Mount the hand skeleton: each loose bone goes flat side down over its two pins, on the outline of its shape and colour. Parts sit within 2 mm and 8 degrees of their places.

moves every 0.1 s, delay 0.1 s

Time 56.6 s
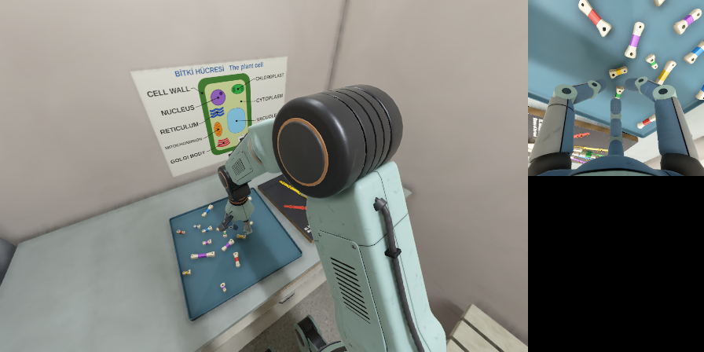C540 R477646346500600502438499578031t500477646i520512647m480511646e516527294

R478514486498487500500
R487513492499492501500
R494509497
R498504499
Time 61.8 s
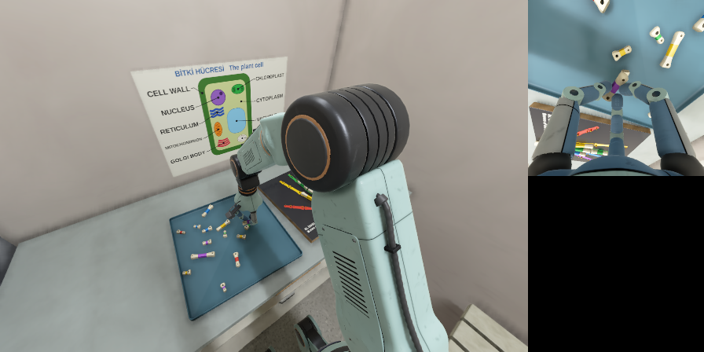C540 R493642360499600500466500594011t500484647i510508644m491508645e523526297

R551500538500529499500
R550501537500528499500
R550500537500529500500
R551500537500529500500
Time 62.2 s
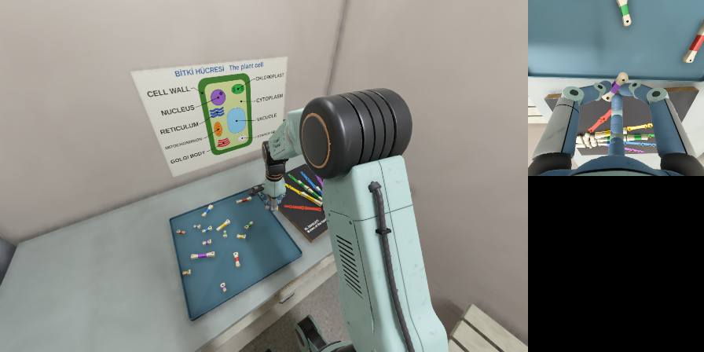C540 R516642376499600499510501599011t500484647i510508644m491508645e530530306

R549501536501528499500
R550501538501529499500
R550500537500529499500
R551500538500529499500
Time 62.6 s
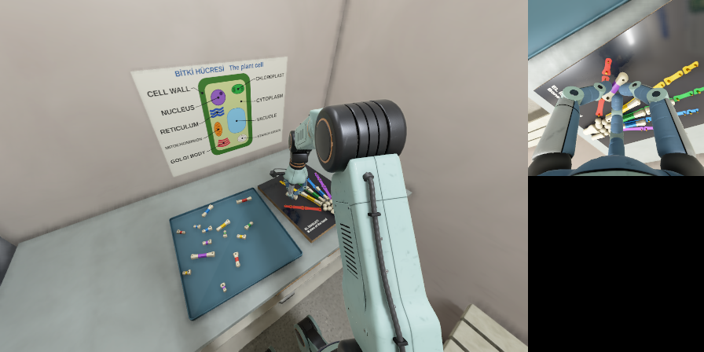C540 R538642393499600499552501585011t500484647i510508644m491508645e538538317

R549503537501528500500
R550505537501529500500
R550506537501528499500
R547507535501527499500
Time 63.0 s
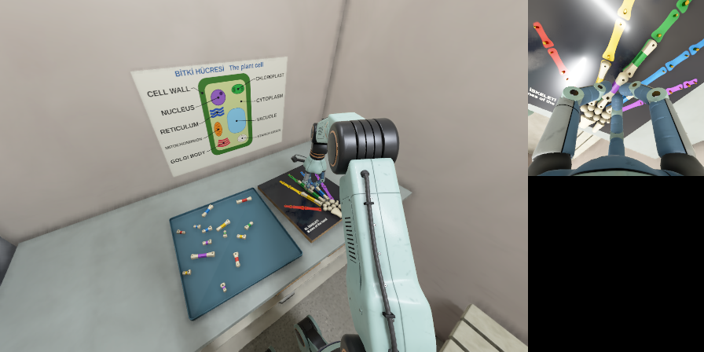C540 R560643409499600500583501556011t500484647i510508644m491508645e548551328

R539508530501523500500
R531509523501517500500
R521509515500511499500
R511509509500507499500
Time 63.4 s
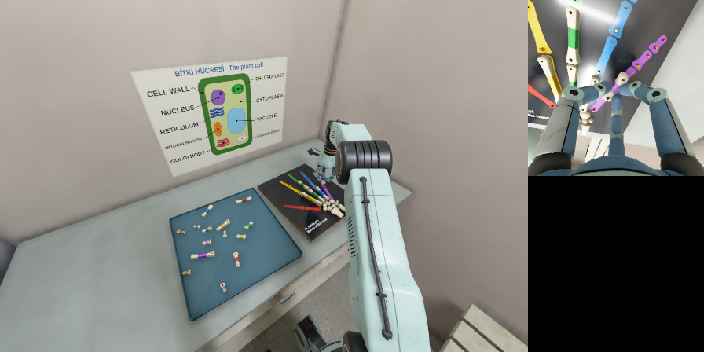C540 R575647419499600500595501530011t500484647i510508644m491508645e557565336

R505506505
R502503502501501500500
R500502500
hold
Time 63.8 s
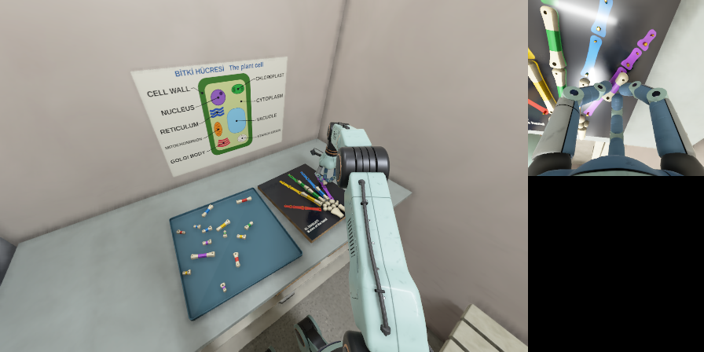C540 R576649420499600500596500527011t500484647i510508644m491508645e558568337

hold
hold
R500502500
R499504500
R499505500
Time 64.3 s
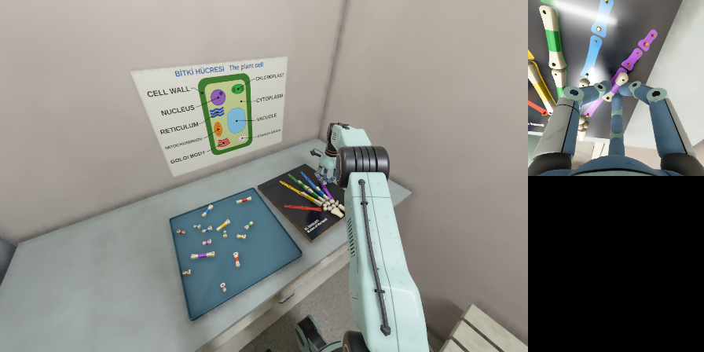C540 R576650420500600500596500527011t500484647i510508644m491508645e558568337

R500506500
R500506500
R500506500
R500505500
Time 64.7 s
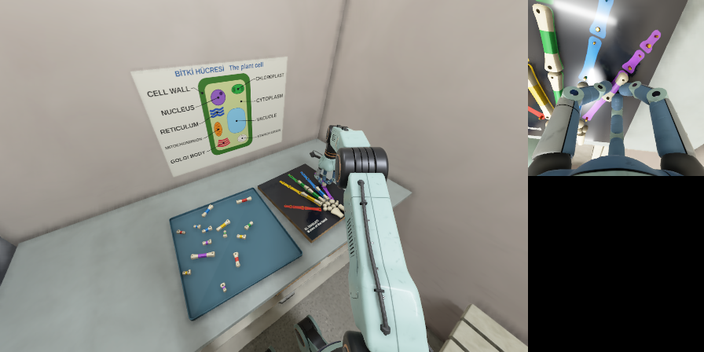C540 R576652420500600500596500527011t500485647i510508644m491508645e558569338

R500505500
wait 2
Rm501497499
R500500500t500502498i502498500m498499500
Rt500495499i508502501m491502501
Rt500490500i512504502m487505502
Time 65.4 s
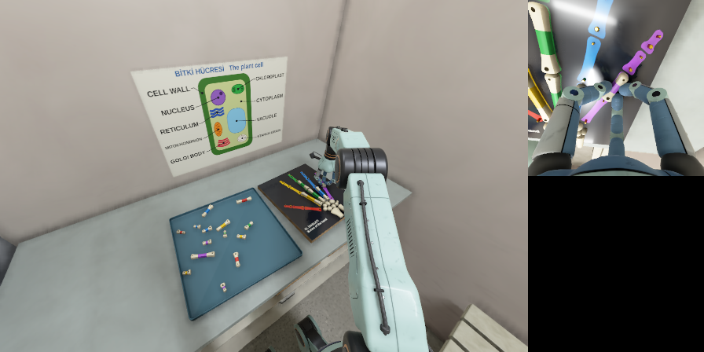C540 R576653420500600500596500527012t500484646i510508644m490508645e558569338

Rt500490500i512505502m487505502
R501500500t500494501i511504502m489504502
R502499501i508503501m496502500
R502499501i502501500m499500500
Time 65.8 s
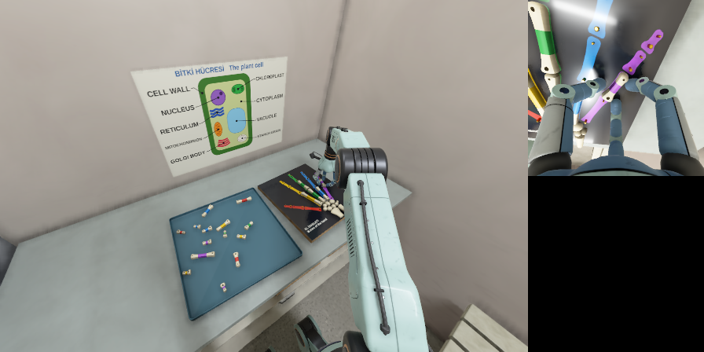C540 R576653420500600500596500527035t500474646i522513646m478513646e558569338

R501497500i499500500m501500500
R500494500
R500489500i498499500
R500486499
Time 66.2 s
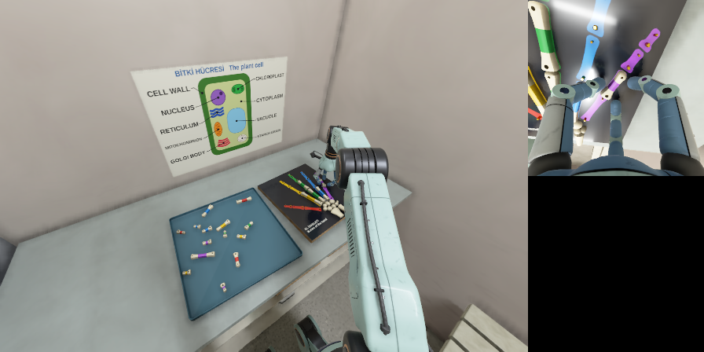C540 R576652421500600500596500527037t500474647i524514647m477513647e558568338

R495484496500498500500
R488484492500496500500
R476485484500493500500
R465489477500489500500
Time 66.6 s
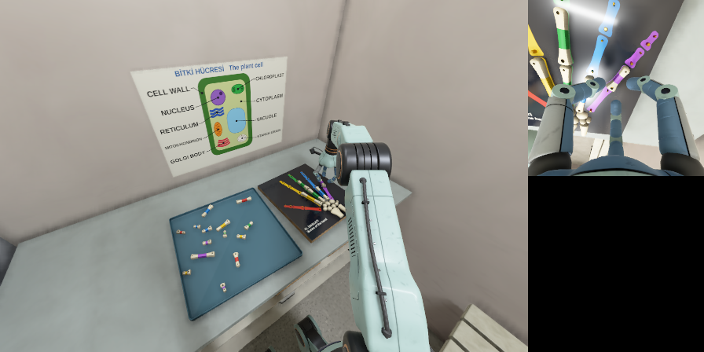C540 R573645418500600501595500531037t500474647i523513646m477513647e554560334

R455492470500486500500
R451495466499485500500
R450497466499485500500
R449499466499485501500
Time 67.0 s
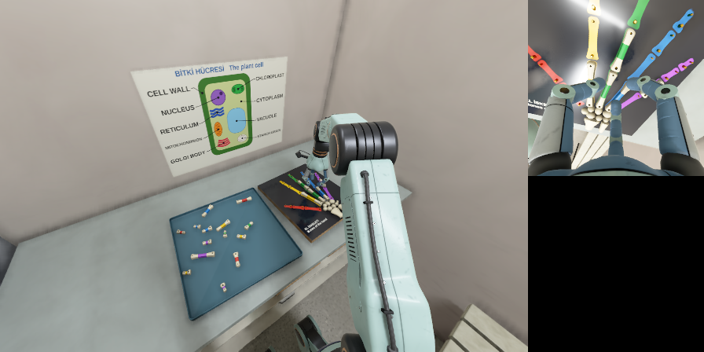C540 R556642407500600501588500548037t500474647i523513646m477513647e546547326

R449500465499484501500
R450500466500484500500
R450500466500485500500
R448500465499484500500
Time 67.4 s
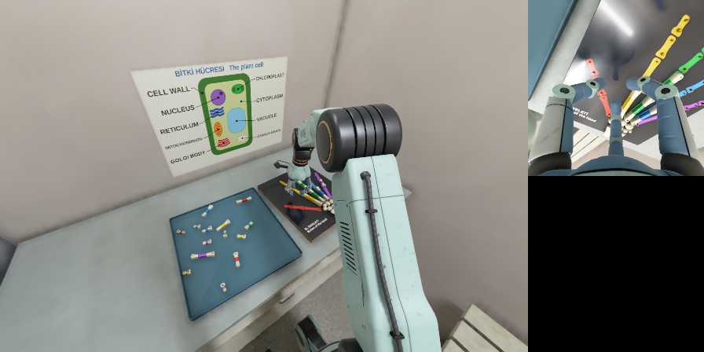C540 R530642389500600501571500570037t500474647i523513646m477513647e533534312

R449500466499484500500
R449500466499485501500
R449499466500485501500
R448500465500484500500
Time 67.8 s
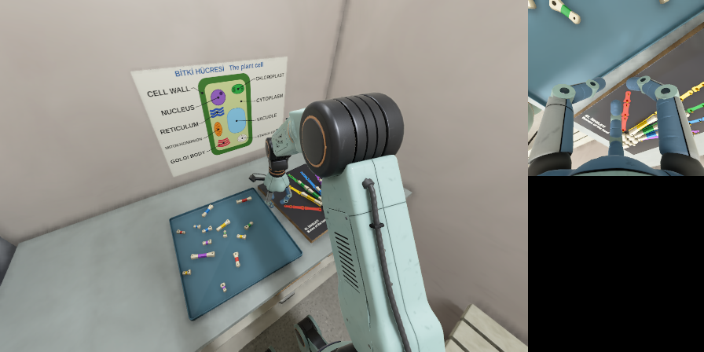C540 R508642374500600500553500585037t500474647i523513646m477513647e526529303

R449500465499484500500
R449500466499485501500
R449500465499484501500
R449500465500484500500
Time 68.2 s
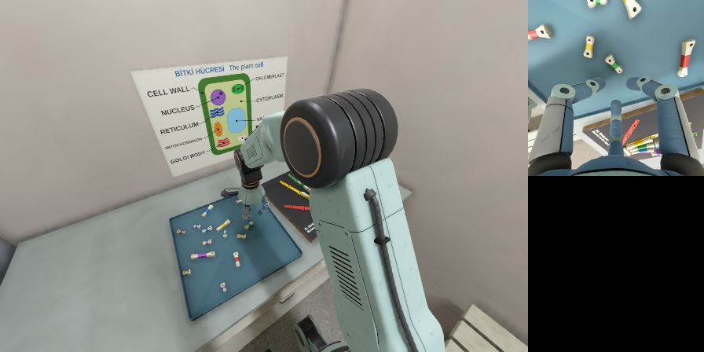C540 R488642361500600500534500594037t500474647i523513646m477513647e521528298

R448503465500484500500
R449507466499485501500
R450509466499485501500
R452510468500485501500
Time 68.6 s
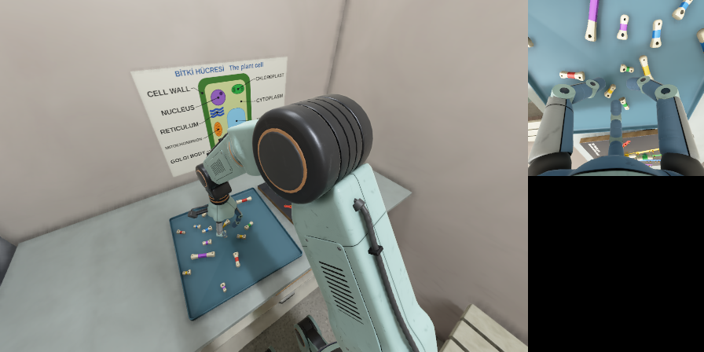C540 R462644344501600500507500600037t500474647i523513646m477513647e510529294

R459512473500488501500
R468513478500490500500
R479514485499493500500
R488513492499496501500
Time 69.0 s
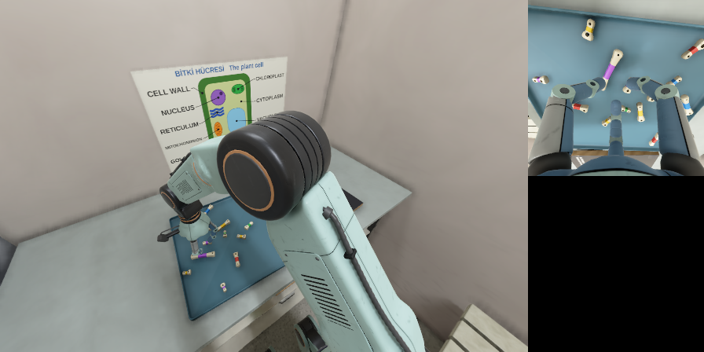C540 R446649333501600500489500599037t500474647i523513646m477513647e501534293

R495509497
R499504499
R500502500
hold
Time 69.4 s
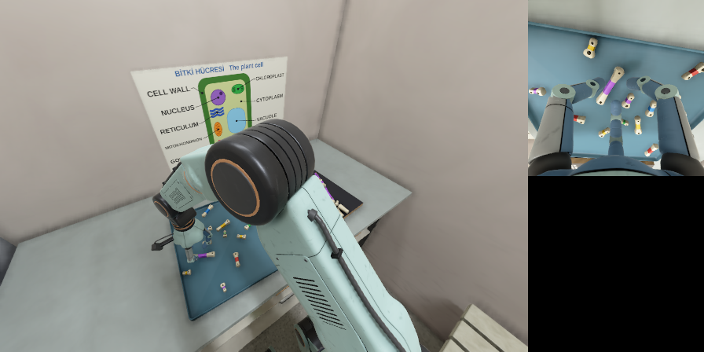C540 R444652331500600500487500599037t500474647i523513646m477513647e500535293

hold
hold
R500504500
R499509500500501500500
R499511501
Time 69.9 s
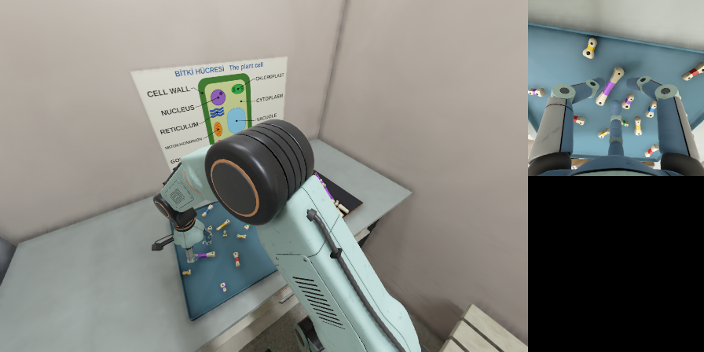C540 R443654331500600500487500599037t500474647i523513646m477513647e499536294

R499511501
R500509500
R500506500
hold
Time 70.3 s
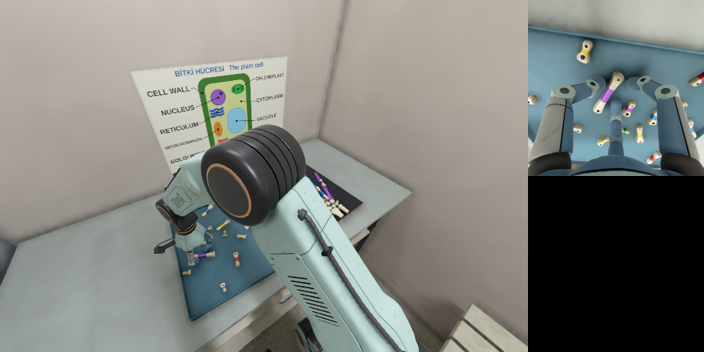C540 R443658331500600500488500599037t500474647i523513646m477513647e498538295

R500501500
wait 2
Rt500512500i490494500m510494500
hold
R500501500t500511500i490494500m511494500
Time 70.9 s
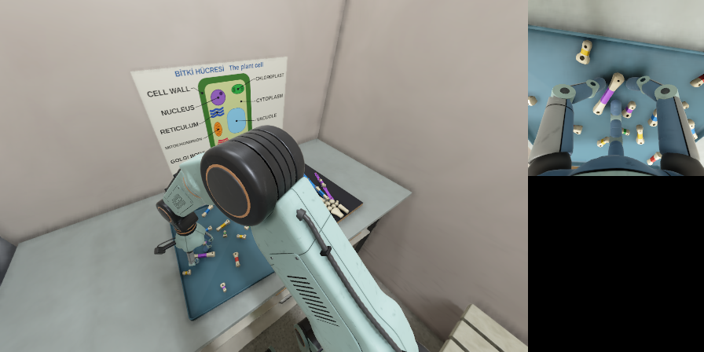C540 R443658332500600500488500599027t500479647i519511647m481511647e497538295

Rt500503498i496498498m503498498
R500501500t500505497i494496496m506496496
Rt500505496i494496495
Rt500508497i493495497m506496497
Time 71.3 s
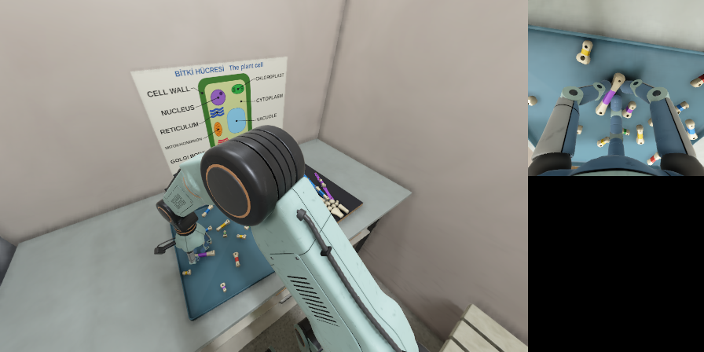C540 R443658331500600500488500599015t500484646i512508645m488508645e498538295

hold
Rt500505498i499497499m502498499
Ri499497499
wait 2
R500498500
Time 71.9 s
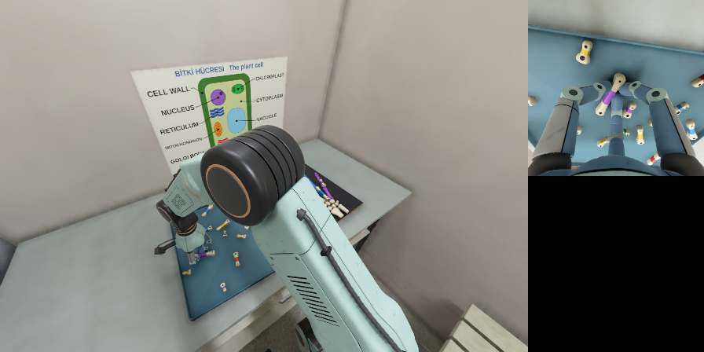C540 R443658331500600500488500599011t500484646i510508645m490508644e498538295

R500495500
R500492500
R500489500
R500490500
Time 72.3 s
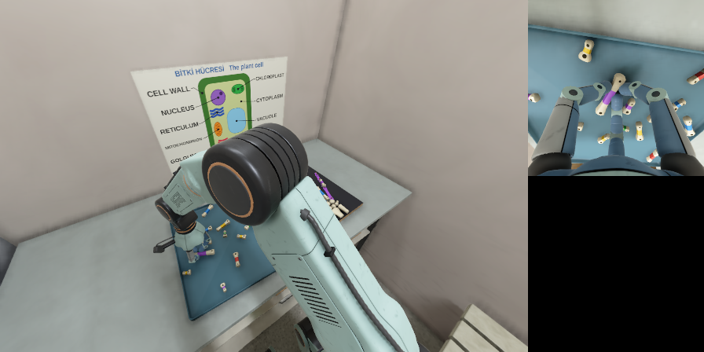C540 R443656331500600500488500599012t500484646i510508645m490508644e498537294

R500494500
hold
hold
R506488504500502500500
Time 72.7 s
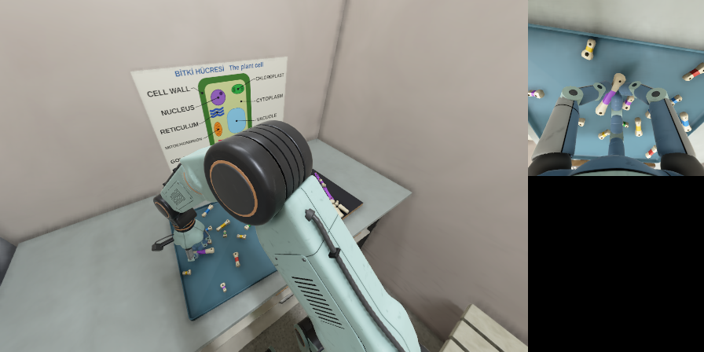C540 R443653331500600500488500599012t500484646i510508645m490508644e499536293

R514476508500505500500
R527474515500509500500
R539480522500513500500
R549487528501516500500
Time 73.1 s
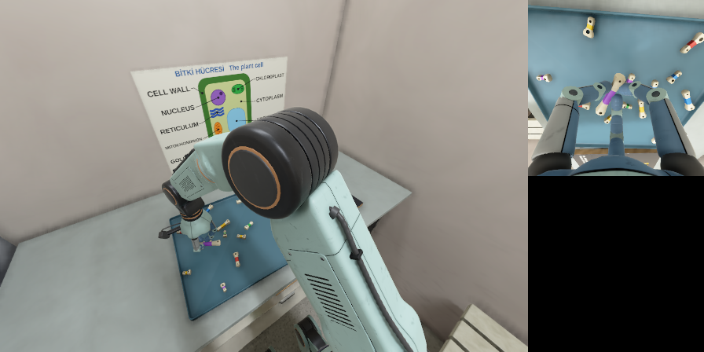C540 R454644338499600500501500600012t500484646i510508645m490508644e508529292

R555493532501518500500
R556497532500519500500
R557499533500519499500t500506498i497496498m502497499
R556500533500518499500
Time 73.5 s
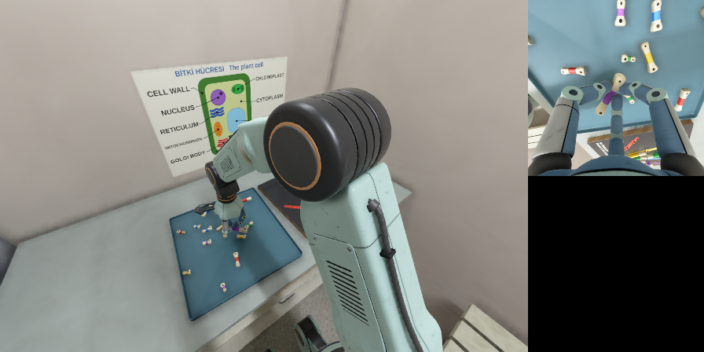C540 R479642351499600500529500596011t500484646i510508645m490508644e519526294

R557500533501519499500t500507497m503496498
R557500533501519499500i496495498m504496498
R556500532501519500500
R557500533501519500500
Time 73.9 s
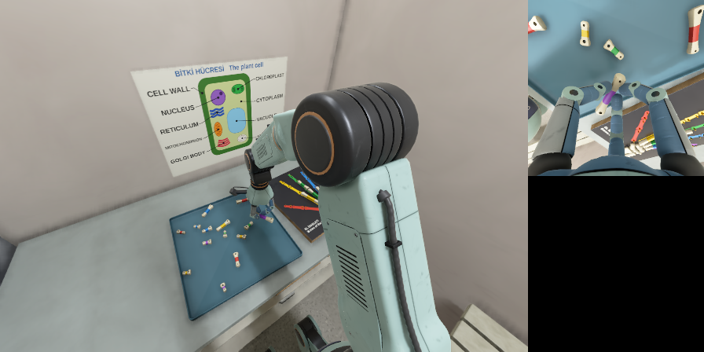C540 R504641366499600501555500583010t500485646i509508645m491507644e527526299

R556500532501518499500
R556501533501519499500
R556501533501519499500
R557500533500519499500
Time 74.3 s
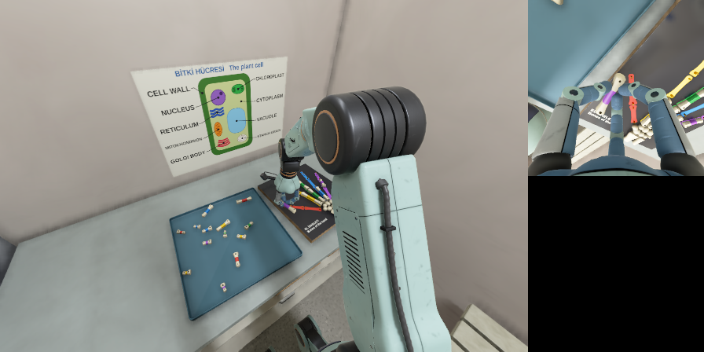C540 R529642380499600502577499564010t500485646i509508645m492507644e534530307

R557500532500519499500
R556502533501519499500
R556505533501519499500
R556507532501518499500
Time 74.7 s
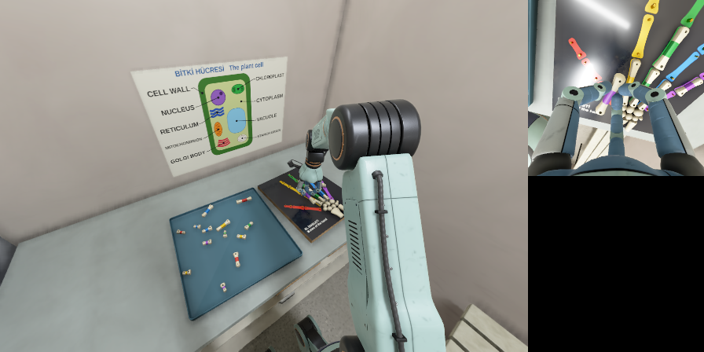C540 R554642394500600502592499540010t500485646i509508645m492507644e544538317

R554507531501518499500
R546508527501515499500
R534508520501511499500
R522509513501508499500t500506498i498496498m501497499
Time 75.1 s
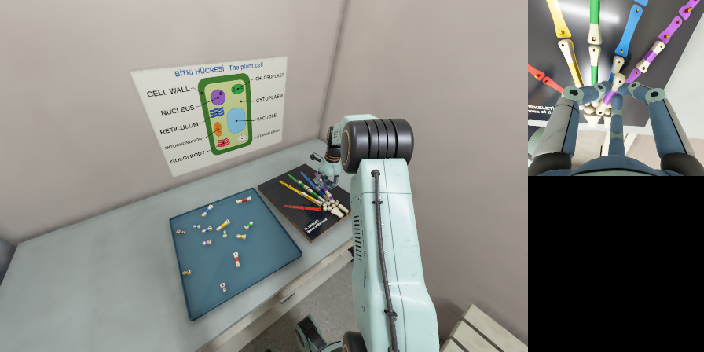C540 R574646406501600502598498518010t500485646i509508645m492507644e554549327

R513509508501505500500t500505498i499497499m500498499
R506506504
R502503502
R499501500m500498500
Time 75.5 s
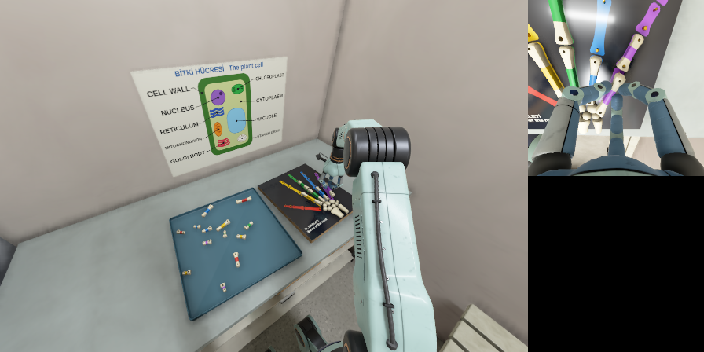C540 R578649408501600503599498513010t500484647i509508645m491507644e556552329

R499501500
hold
R500500500
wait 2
R500502500498500500500
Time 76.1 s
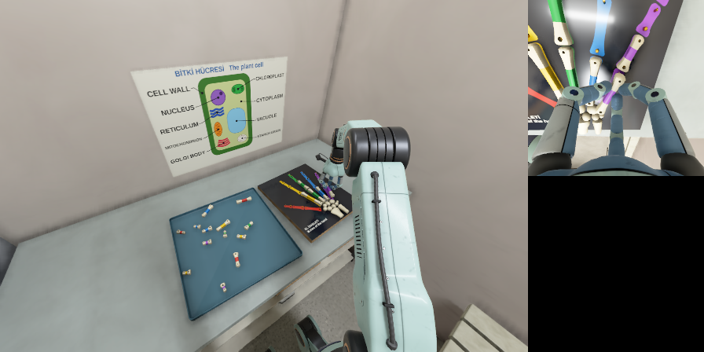C540 R578649408502600503599498513010t500484647i509508645m491507645e556552329

R501504500497501500500
R501506500
R500506500
R499506500
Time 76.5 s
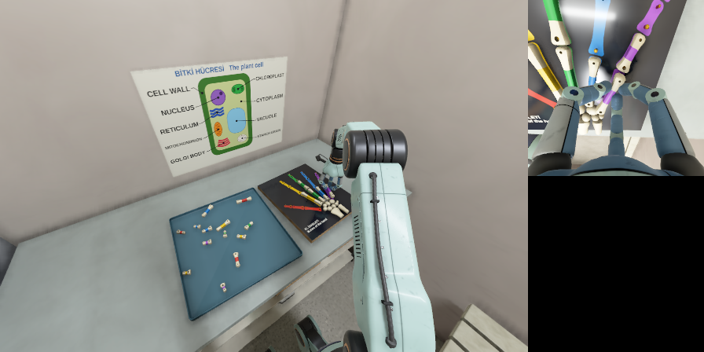C540 R578651408502600500599498512010t500484647i509508645m491507645e556554330

R500506501
R500505501
R500504500
R500503500
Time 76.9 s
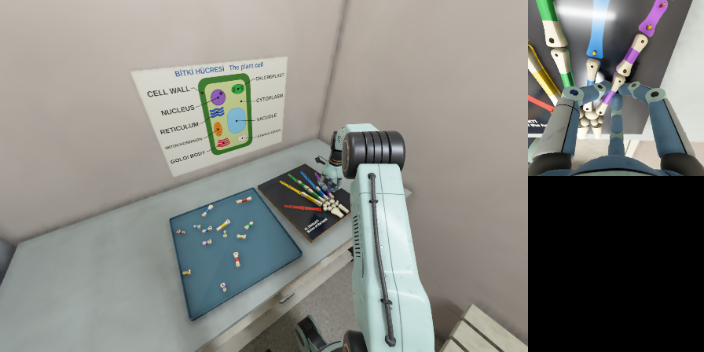C540 R578653408502600500599498512010t500484647i509508645m491507645e556555331

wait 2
R500500500
Rt500502499i502498500m498499500
R500499500t500497499i507501501m493502501
R501499500t500493500i510503502m490504502
Rt500493500i510504502m490504502
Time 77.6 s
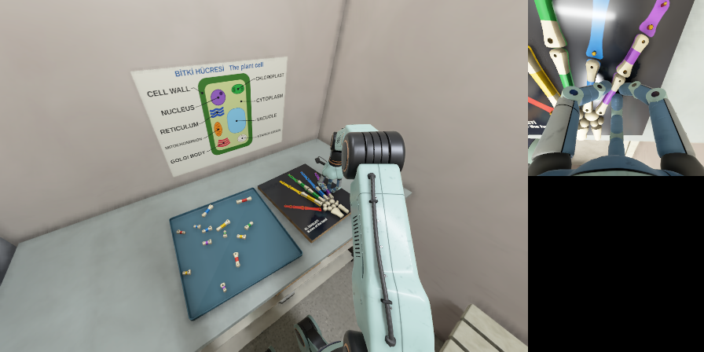C540 R578653408502600500599498512015t500483646i512508645m488508645e556555331

R501500500i507503501
R501497500t500499500i503501500
R501494500
R500490500
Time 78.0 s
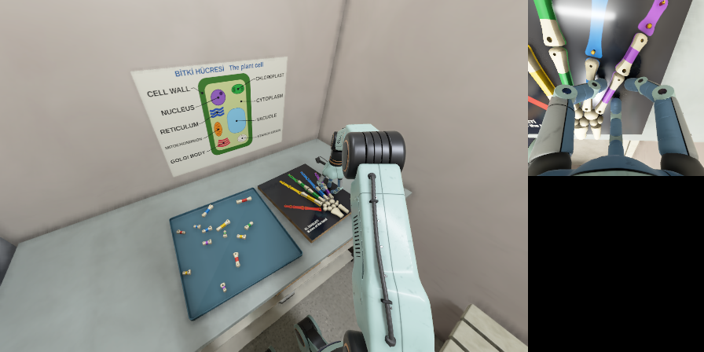C540 R579652408502600500599498512030t500477647i520511647m480512647e557555331

R499486499500499500500
R495484496500498500500
R488484493500496500500
R476485486500491500500
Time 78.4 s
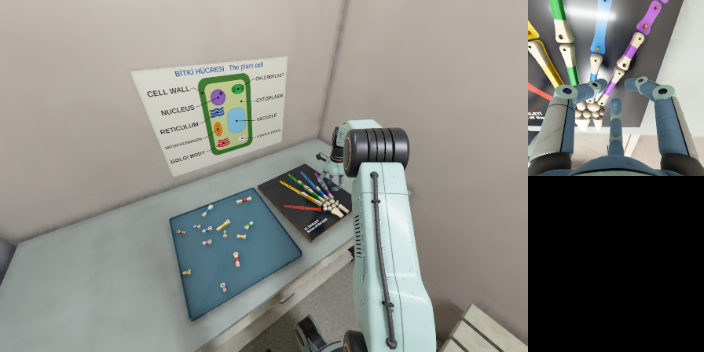C540 R577646407502600501599498515030t500477647i520511647m480512647e555550328

R465488480499487500500
R457492474499483500500
R452496471500481501500
R449498469500481501500
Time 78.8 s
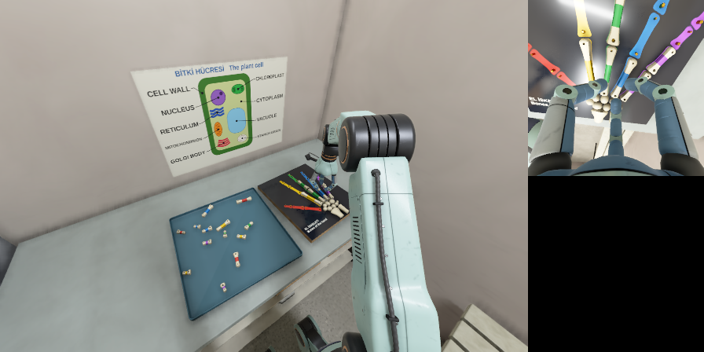C540 R561642398502600501593498536030t500477647i520511647m480512647e545539319

R448499469499481500500
R449500470499481500500
R449500471499481501500
R449500470499481501500
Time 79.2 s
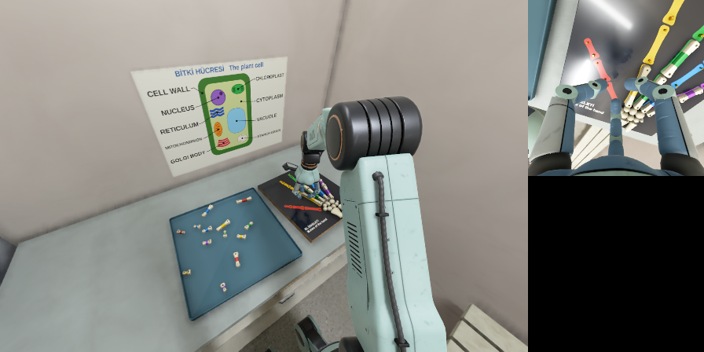C540 R538641384501600501579498561030t500477647i520511647m480512647e536531309

R450500470499481501500
R449500470499480501500
R450500470500481500500
R450503470500481500500
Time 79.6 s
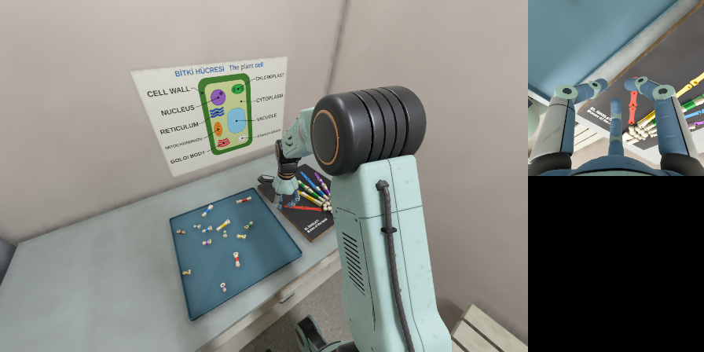C540 R516641371501600501558499582030t500477647i520511647m480512647e529527301

R448506470499481501500
R449510471499481501500
R453511472499482501500
R460512475499485501500
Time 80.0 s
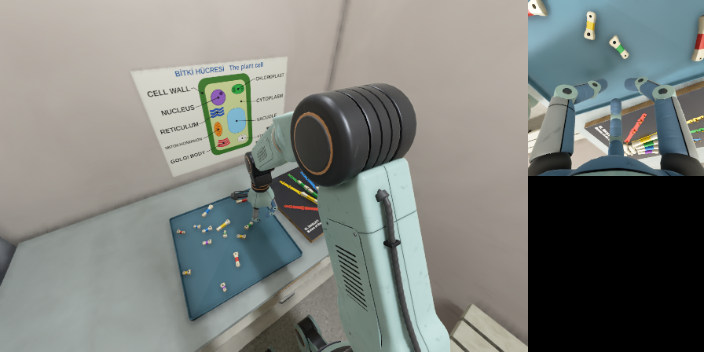C540 R493645358501600501532499595030t500477647i520511647m480512647e522527297

R469513482500489501500
R479514488500492500500
R487514493499495500500
R494510497499498501500
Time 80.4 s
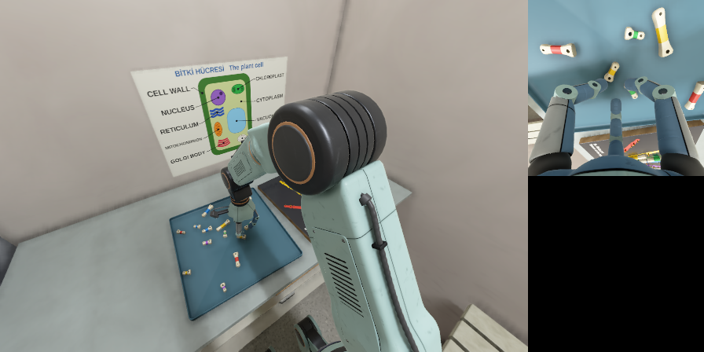C540 R482650351501600501517499599030t500477647i520511647m480512647e517528297

R499505499
hold
hold
hold
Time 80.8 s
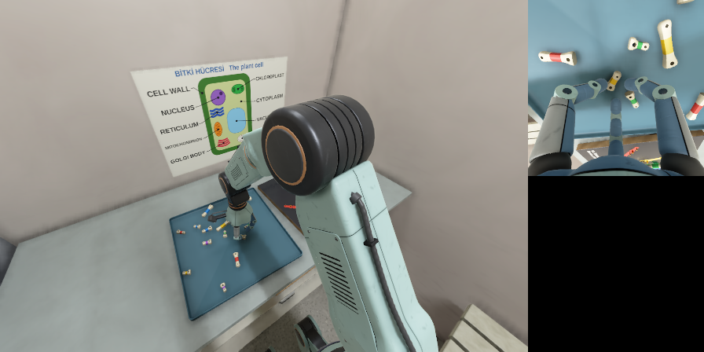C540 R480653350500600500515500599030t500477647i520511647m480512647e516530298

R499504500500499500500t500498500i501501500m499501500
R499509500
R499511500500499500500i501501500
R500511500m499500500
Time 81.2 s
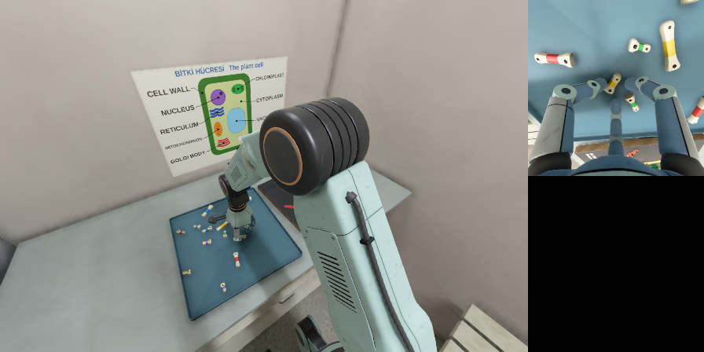C540 R480656350500600500514500599033t500475647i521512647m479512647e515531300

R500509500
R500506500
hold
hold
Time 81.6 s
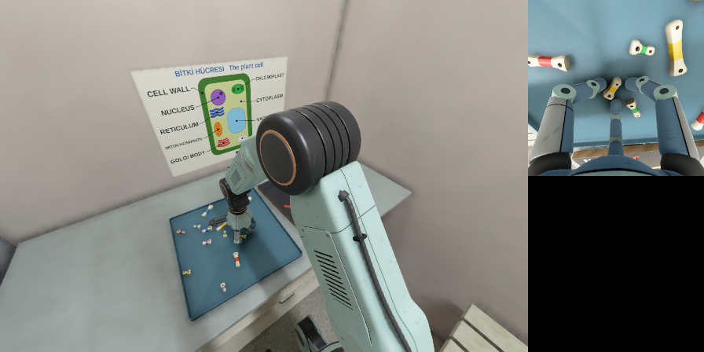C540 R480658350500600500514500599033t500475647i521512647m478512646e514532301

Rt500512500i490494500m510494500
hold
Rt500508500i493496500m508496500
Rt500503498i496498497m505498497
Rt500503497i495497496m505497496
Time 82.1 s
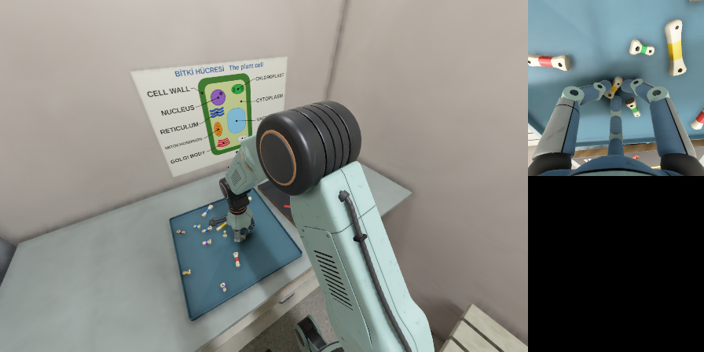C540 R480658350500600500514500599019t500484648i515508648m484509648e514532301

Ri496497497
Ri500499500m503495498
R500500500
R500497500
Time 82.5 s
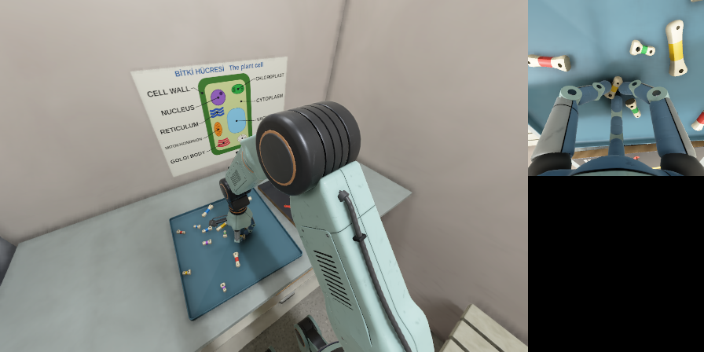C540 R480658350500600500514500599016t500483646i512507645m486509646e514532301

R500493500i502500501m502495499
R500489500m501496499
R500488500
R500492500
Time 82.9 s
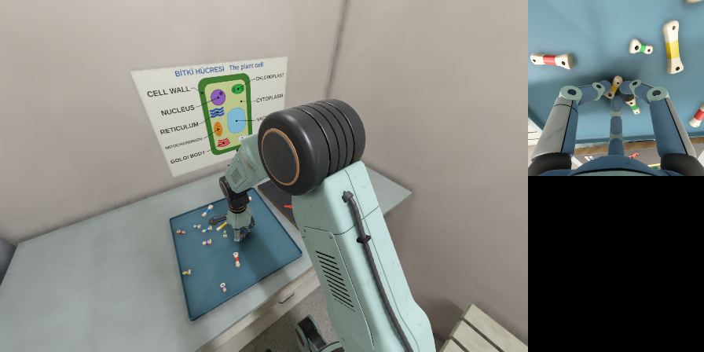C540 R480655350500600500514500599016t500483646i513507646m485509646e515530299

hold
hold
hold
R503488505500501500500
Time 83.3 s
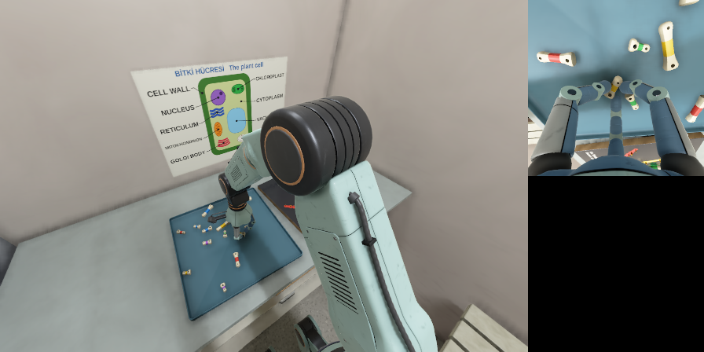C540 R480653350500600500514500599017t500483646i513507646m485509646e516530299

R508477511500503500500
R517477521500505500500
R524483531501508500500
R530488540501510500500
